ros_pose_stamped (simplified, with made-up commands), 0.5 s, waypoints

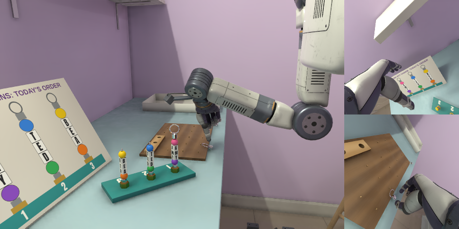R 345 -308 54, -23 -1 -97, 9 -100 -1, 13, tips 15 27 124, 15 66 125, 6 44 74, -10 40 66, -22 39 59. L 625 -18 495, 0 0 -100, -100 0 0, 96, tips 15 12 123, 21 -106 124, 4 -106 125, -13 -107 122, -28 -104 102. Camera 281 565 364, 21 -94 -26, -98 -21 -2
right_pose: {position: {x: 0.3446, y: -0.3075, z: 0.0541}, orientation: {x: -0.992, y: -0.043, z: 0.117, w: 0.000}}
right_gripper: {position: 0.0130}
right_thumb: {thumb_x: 0.0150, thumb_y: 0.0270, thumb_z: 0.1240}
right_index: {index_x: 0.0154, index_y: 0.0660, index_z: 0.1255}
right_middle: {middle_x: 0.0061, middle_y: 0.0439, middle_z: 0.0740}
right_ring: {ring_x: -0.0102, ring_y: 0.0404, ring_z: 0.0657}
right_little: {little_x: -0.0217, little_y: 0.0390, little_z: 0.0592}
left_pose: {position: {x: 0.6245, y: -0.0184, z: 0.4951}, orientation: {x: 0.707, y: -0.707, z: 0.000, w: 0.000}}
left_gripper: {position: 0.0960}
left_thumb: {thumb_x: 0.0151, thumb_y: 0.0120, thumb_z: 0.1231}
left_index: {index_x: 0.0211, index_y: -0.1057, index_z: 0.1242}
left_middle: {middle_x: 0.0040, middle_y: -0.1062, middle_z: 0.1253}
left_ring: {ring_x: -0.0125, ring_y: -0.1069, ring_z: 0.1215}
left_little: {little_x: -0.0281, little_y: -0.1044, little_z: 0.1022}

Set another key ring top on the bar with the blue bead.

right_pose: {position: {x: 0.3347, y: -0.3124, z: 0.0208}, orientation: {x: -0.991, y: 0.004, z: 0.131, w: 0.002}}
right_thumb: {thumb_x: 0.0151, thumb_y: 0.0269, thumb_z: 0.1240}
right_index: {index_x: 0.0153, index_y: 0.0662, index_z: 0.1255}
right_middle: {middle_x: 0.0057, middle_y: 0.0435, middle_z: 0.0740}
right_ring: {ring_x: -0.0102, ring_y: 0.0404, ring_z: 0.0658}
right_little: {little_x: -0.0210, little_y: 0.0390, little_z: 0.0585}
left_pose: {position: {x: 0.6247, y: -0.0190, z: 0.4950}, orientation: {x: 0.707, y: -0.707, z: 0.000, w: 0.000}}
